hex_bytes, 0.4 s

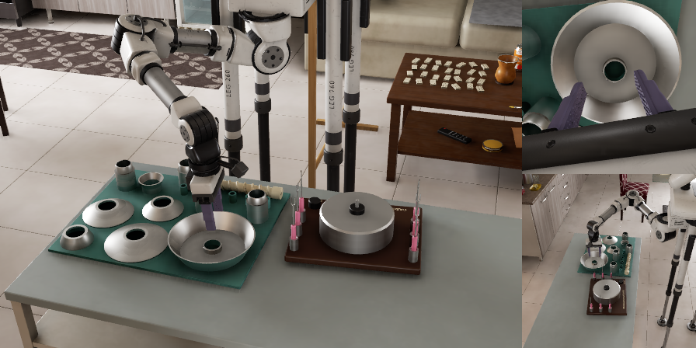R -138 924 1319, 8 100 -1, -17 1 -98, 62. Base. Camera 1024, -2 53 85, 100 4 0

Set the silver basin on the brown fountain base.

78C83C91A7F97748486EE800800800
